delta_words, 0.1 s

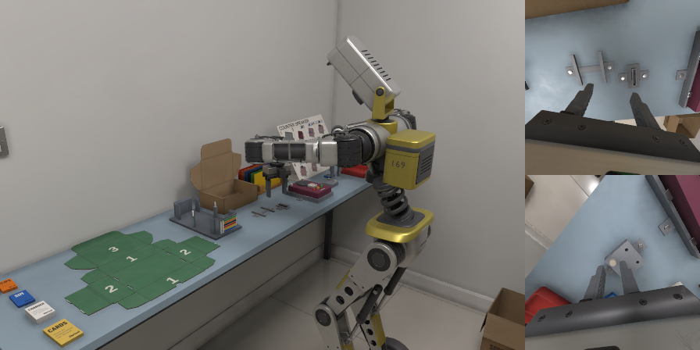R 357 672 2006, 0 100 0, -93 0 -36, 26. L 60 645 1687, 0 100 0, 86 0 51, 66. Base. Camera 727, 0 32 95, 100 0 0

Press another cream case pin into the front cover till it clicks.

R up 1 tipaway 0 L right 0 B500500500
